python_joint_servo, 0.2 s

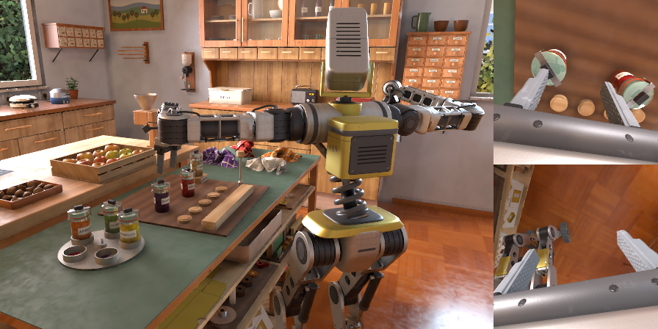R joints 8 88 11 128 -80 107 -140, 295 -360 228, 0 0 -100, 0 -100 0, 110. L joints 86 95 -84 102 83 -88 61, 352 528 161, 8 12 -99, 80 -59 0, 74. Torso joints 402. Base. Camera -998 619 555, 92 -27 -28, -28 -96 1
right.servo_j([0.144, 1.530, 0.194, 2.236, -1.390, 1.860, -2.451])
right.gripper.move(0.110)
left.servo_j([1.505, 1.651, -1.473, 1.780, 1.454, -1.532, 1.064])
left.gripper.move(0.074)
torso.move(0.402)
base.move(0.000, 0.000, 0.000)

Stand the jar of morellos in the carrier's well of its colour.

right.servo_j([0.143, 1.530, 0.193, 2.236, -1.391, 1.859, -2.451])
left.servo_j([1.495, 1.513, -1.455, 1.778, 1.410, -1.556, 1.222])
